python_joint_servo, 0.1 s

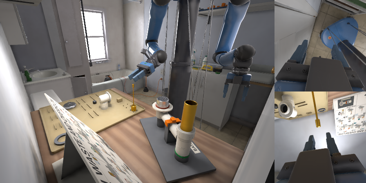R joints -5 -52 136 -65 -60 -98, 246 -377 1061, 52 -74 -42, 82 58 0, 34. L joints -15 -22 130 0 -101 -25, 308 155 971, 12 -3 -99, -64 -77 -5, 70. Torso joints 816. Base. Camera 925 -356 1268, -92 0 -39, 0 100 -1
right.servo_j([-0.085, -0.905, 2.366, -1.131, -1.046, -1.703])
right.gripper.move(0.034)
left.servo_j([-0.265, -0.391, 2.273, -0.004, -1.764, -0.434])
left.gripper.move(0.070)
torso.move(0.816)
base.move(0.000, 0.000, 0.000)

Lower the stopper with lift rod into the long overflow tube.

right.servo_j([-0.113, -0.893, 2.315, -1.154, -1.054, -1.648])
right.gripper.move(0.024)
